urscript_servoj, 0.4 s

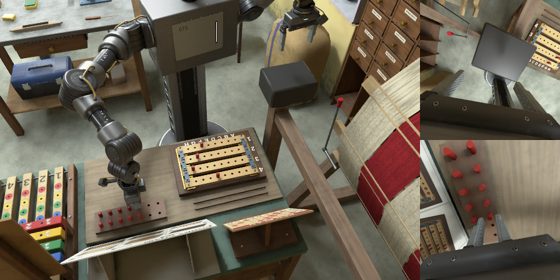R joints 106 42 -128 75 -66 18 44, 586 -446 69, 0 0 -100, -98 18 0, 25. L joints 156 32 -123 115 -76 51 161, 409 264 395, 0 0 -100, -2 -100 0, 110. Torso joints 681. Base. Camera 1230 -436 1129, -58 25 -78, 42 91 -2
servoj([1.8481, 0.7304, -2.2322, 1.3131, -1.1559, 0.3168, 0.7666]) # right
rq_move(198) # right
servoj([2.7200, 0.5650, -2.1512, 2.0021, -1.3202, 0.8897, 2.8179]) # left
rq_move(0) # left
set_torso([0.681])
set_base([0.000, 0.000, 0.0000])

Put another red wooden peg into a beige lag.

servoj([1.8224, 0.7279, -2.2208, 1.2985, -1.1488, 0.3058, 0.7610]) # right
set_base([0.000, 0.000, -0.0003])
